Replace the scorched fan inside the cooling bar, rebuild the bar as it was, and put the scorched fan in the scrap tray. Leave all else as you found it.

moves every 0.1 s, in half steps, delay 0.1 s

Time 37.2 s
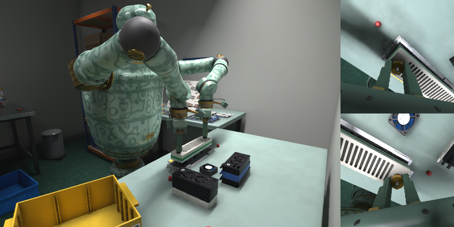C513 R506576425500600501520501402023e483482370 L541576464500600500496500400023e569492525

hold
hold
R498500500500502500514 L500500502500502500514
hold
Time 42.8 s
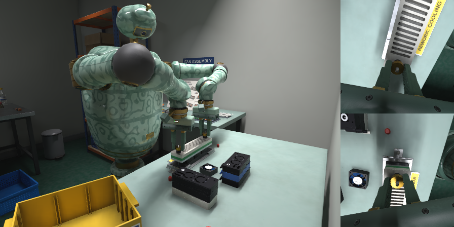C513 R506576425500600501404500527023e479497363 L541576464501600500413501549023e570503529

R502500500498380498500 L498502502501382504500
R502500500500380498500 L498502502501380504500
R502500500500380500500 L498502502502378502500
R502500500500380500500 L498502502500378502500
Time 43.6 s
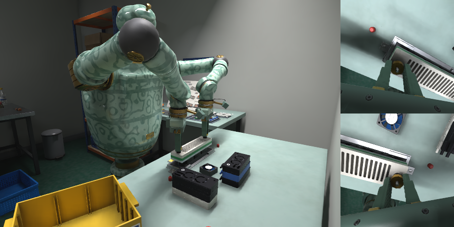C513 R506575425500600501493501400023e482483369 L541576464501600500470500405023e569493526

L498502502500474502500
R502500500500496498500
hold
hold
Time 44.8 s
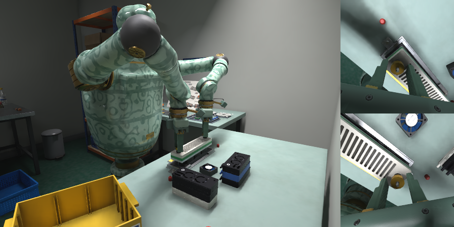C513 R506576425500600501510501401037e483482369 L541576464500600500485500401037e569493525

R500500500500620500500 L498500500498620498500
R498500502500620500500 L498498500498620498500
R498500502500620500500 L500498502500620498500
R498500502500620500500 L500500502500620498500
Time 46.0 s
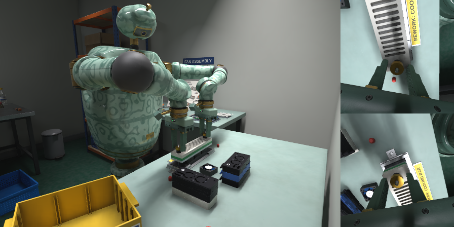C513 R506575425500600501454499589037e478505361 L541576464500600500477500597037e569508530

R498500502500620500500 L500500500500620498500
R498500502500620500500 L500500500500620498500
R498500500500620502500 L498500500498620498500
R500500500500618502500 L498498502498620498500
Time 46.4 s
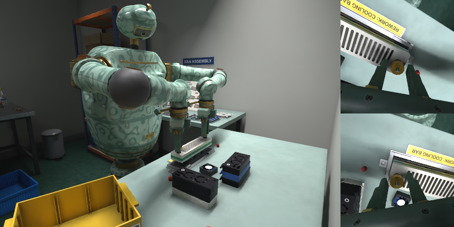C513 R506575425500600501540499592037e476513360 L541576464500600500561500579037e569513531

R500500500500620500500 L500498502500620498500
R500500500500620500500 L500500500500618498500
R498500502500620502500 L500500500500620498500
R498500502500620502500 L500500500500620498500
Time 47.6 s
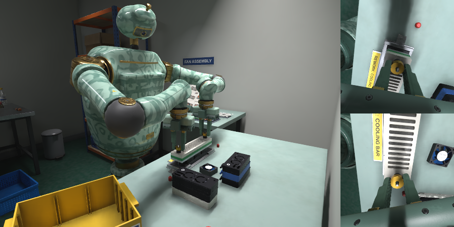C513 R506576425500600501593500462024e472528362 L541576464500600500581500442024e568520532

R500498502500406500500 L500500502500406500500
R500498500500384500500 L500500502500384502500
R500498500500380498500 L500500502500380502500
R500498500500380498500 L500500502500380502500
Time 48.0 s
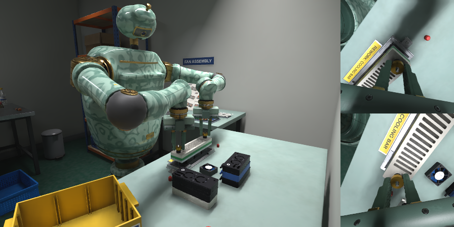C513 R506576425500600500595500530024e475519361 L541576464500600500600500507024e569516532

R500498500500382498500 L498500502500380502500
R500498500500380498500 L498500502500380502500
R500498500500380498500 L498500502499382504500
R500498500498380498500 L498500500499380504500
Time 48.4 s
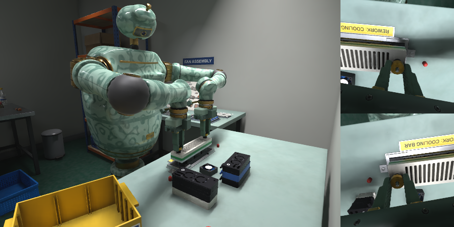C513 R506576425500600501536499593024e476510360 L541576464501600500558500582023e569511531

R500498500498382500500 L498500500500380502500
R500498500500380500500 L498500500500380502500
R500498500500380500500 L498500500500380502500
R500498500500380500500 L500500500502380502500
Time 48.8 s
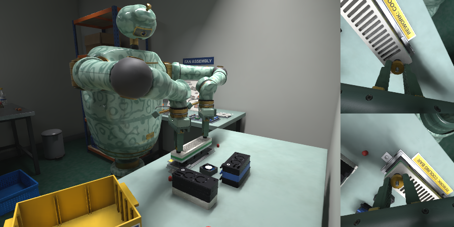C513 R506576425500600501451500587023e478502362 L541576464500600500473500596023e570506530

R500498500500380500500 L500500500502380502500
R500498500500380500500 L500500500500380502500e500488498
R500498500500380498500 L500500500500380502500
R500500500500380498500 L500500500500378502500
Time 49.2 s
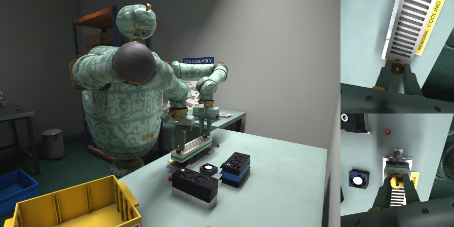C513 R506575425500600501401500516023e480494364 L541576464500600500408500540023e570502529

R500500500500380500500 L500500500500380502500
R500500500498380500500 L500500500500380502500
R500500500498380498500 L500500500499380504500
R500500500500382500500 L500500500499380504500
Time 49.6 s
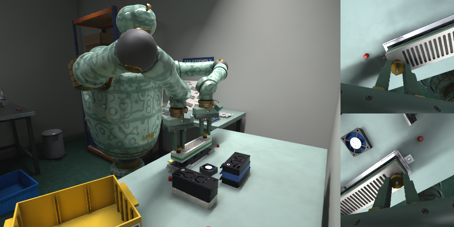C513 R506575425500600500418500442023e481489366 L541575464501600500407501463023e570499528

R500500500500380500500 L500500500500380502500
R500500500500380500500 L500500500500380502500
R500500500498388500500 L500500500500388502500
R500500500498430500500 L500500500500430502500
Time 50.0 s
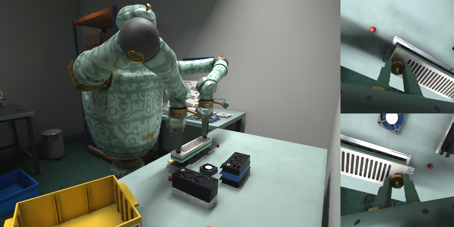C513 R506575425500600501494501400023e482483369 L541575464501600500470500405023e569494526

R500500500500474500500 L500500500500474502500
hold
hold
R500500500500500500514 L500502500500500500514
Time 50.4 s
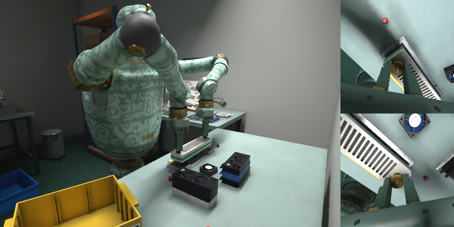C513 R506575425500600501525501403023e483481370 L541575464500600500501500400023e569492526

hold
L498500500
hold
R500498500500508500500 L498498502500508500500
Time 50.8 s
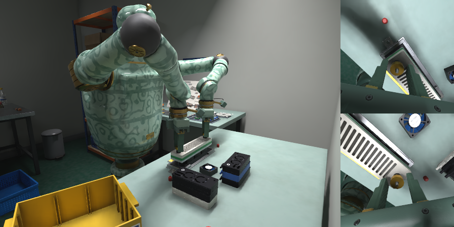C513 R506575425500600501525501403037e483481370 L541576464500600500501500400037e569492525

R500498500500550500500 L500498502500550500500
R500500502500594500500 L500500500500594500500
R498500502500616500500 L500500500498616498500
R500498500500620500500 L498500500498620498500
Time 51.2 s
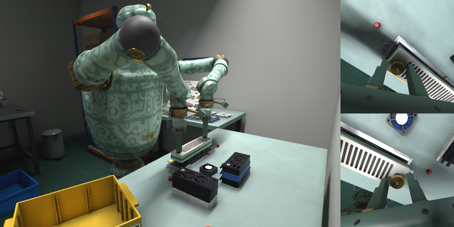C513 R506575425500600501490501401037e482483369 L541576464500600500467500406037e569494526

R500500500500620500500 L498498500500622498500
R500500500500620500500 L500500500500620498500
R498500500500620500500 L500500500498618500500
R498500500500620500500 L500500502498620500500
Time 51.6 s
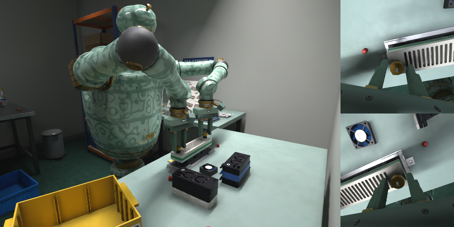C513 R506575425500600500416500445037e481489366 L541576464500600500406500467037e570499527

R498500502500618500500 L498498502500620498500
R500498502500620500500 L498498500500620498500
R500498500500620498500 L500500500498620498500
R500500500500620500500 L500500500498620498500e498528508
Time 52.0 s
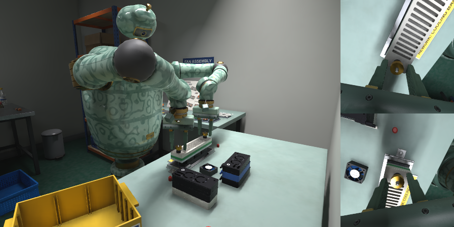C513 R506575425500600501409499542037e479498362 L541575464500600500422500562037e570504529

R498500502500618500500 L500500500498620498500
R498500500500618500500 L500500500500620498500
R498500500500618500500 L498500500500618498500
R500500502500620500500 L498498500498618498500
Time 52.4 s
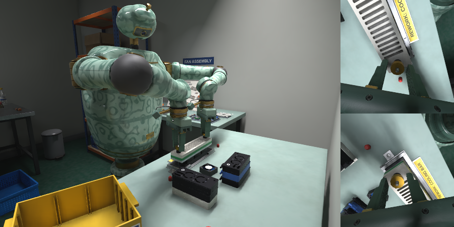C513 R506575425500600501474499597037e477506361 L541576464500600500499500600037e569509530

R500500502500620500500 L500498502498620498500
R500500502500620502500 L500500502500620498500
R498500500500620502500 L498500500500620498500
R498500500500618500500 L498500500500618500500
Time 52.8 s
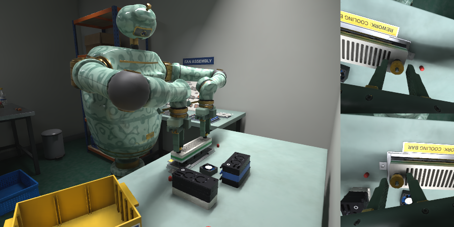C513 R506575425500600501550499586037e476513360 L541576465500600500569500572037e569513531

R500498500500618500500 L500498502498620500500
R500498502500620500500 L500498500498620498500
R500500502500620502500 L500500500498620498500e494530501
R498500500500610502500 L498500500500610498500
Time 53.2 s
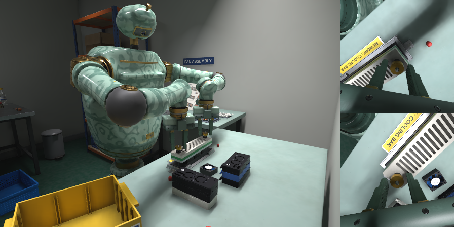C513 R506575425500600501600500504037e473524361 L541575464500600500598500481037e568519532

R498500500500570500500 L500500502500570498500
R500500502500526500475 L500498502500528500475
hold
hold
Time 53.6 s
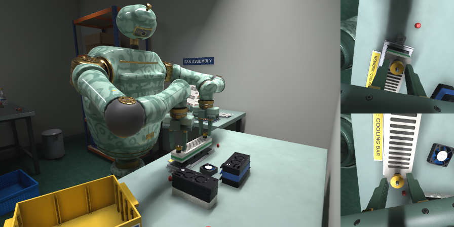C513 R506575425500600501593500463029e473527362 L541576465500600500581500441024e567521532

hold
R500500500500492500500 L498500500500490500500
R500500500500450500500 L498500500500450500500
R500500500500406498500 L498500500500406502500
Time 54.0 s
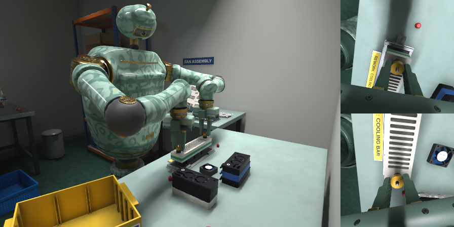C513 R506575425500600501595500469024e473525361 L541576465500600500585500448024e568520532

R500500500500386498500 L500500500500384502500
R500500500498380498500 L500500500500380502500
R500500500498380498500 L500500500500380502500
R500500500500380498500 L500500500500380502500
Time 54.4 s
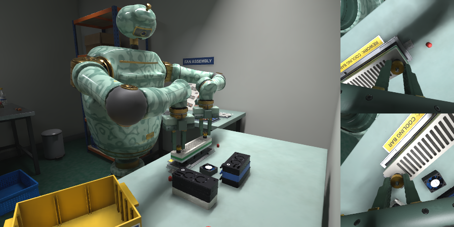C513 R506575425500600500586500550024e475516360 L541576465500600500596500528024e569515532

R500500500500380500500 L500500500500380502500
R500500500500380500500 L498500500500380502500
R500500500500380498500 L498500500500380502500
R500500500500380498500 L498500500499380504500
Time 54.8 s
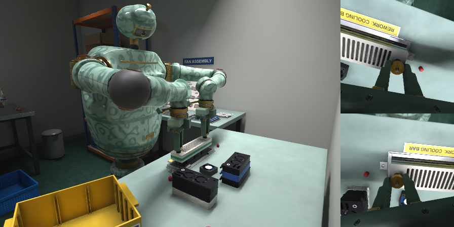C513 R506575425500600501515499599024e477508361 L541575464501600500538500592023e569510530

R500500500500380498500 L498500500499380504500
R500500500500380498500 L498500500500380502500
R500500500498380500500 L500500500500380502500
R500500500498382500500 L500500500500380502500
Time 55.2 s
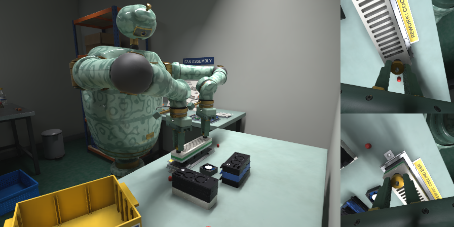C513 R506575425500600501441499581024e478502361 L541575464500600500462500593023e570507530

R500500500500380500500 L500500500502380502500
R500500500500380500500 L500500500502380502500
R500500500500380500500 L500500500502380502500
R500500500500380500500 L500500500502380502500
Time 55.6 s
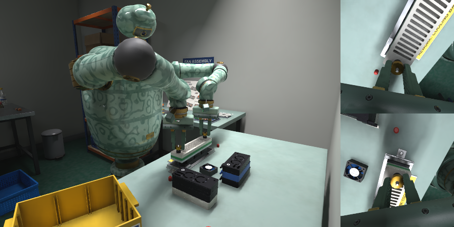C513 R506575425500600500400500494024e480492364 L541575464500600500402500518023e570501528

R500500500500380500500 L500500500500380502500
R500500500500380500500 L500500500500380502500
R500500500500380500500 L500500502502380502500
R500500500500380500500 L500500502502380502500
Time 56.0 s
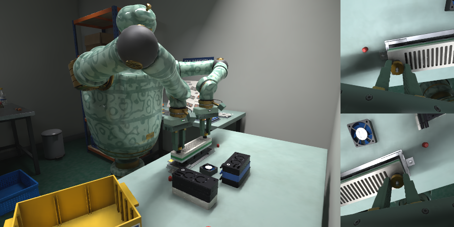C513 R506575425500600500442500419024e482485367 L541575464500600500424500435023e569496527

R500500500500382500500 L500500500500380500500
R500498500500390500500 L498500500500388500500
R500496500500428500500 L498496500500430502500
R500492500 L500492500500474502500
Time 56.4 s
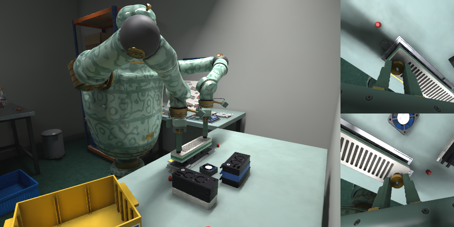C513 R506575425500600500520501402024e482481370 L541575464500600500496500400023e569491525

hold
hold
hold
R500482500 L500482502
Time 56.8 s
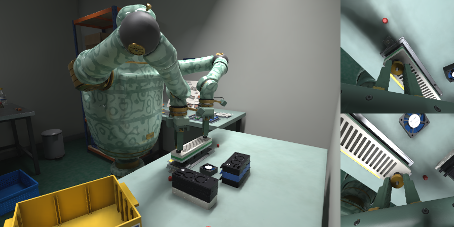C513 R506574425500600500524501403024e482480370 L541574464500600500501500400023e569491526

R498468500 L500468502500502500500
R491466496500508500500 L502466509500510498500
R484472489500520500500 L507474518500520498500
R471484480500536500500 L512484531500534500500
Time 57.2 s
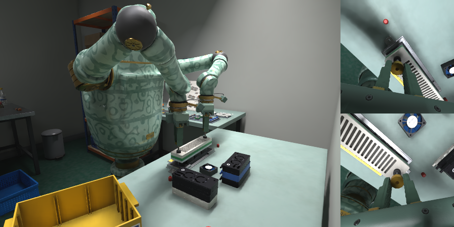C513 R506569425500600501522501402024e480477369 L541569465500600500498500400023e568488527

R461494472500548500500 L518494544500550500500
R450498463500560500500 L522498555500562500500
R445502460500568500500 L523500558500566498500
R450510463498562500500 L522510553500562498500
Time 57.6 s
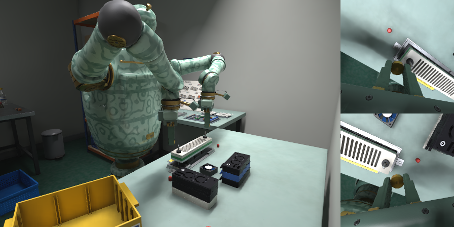C513 R496567418500600501482501402024e468477360 L546567476500600499459499409023e566491544

R459524469498552502500 L520524545500552498500
R473544480500534502500 L514544529500534500500
R486564489500518500500 L507562516500518500500
R495576495 L501572504500508500500
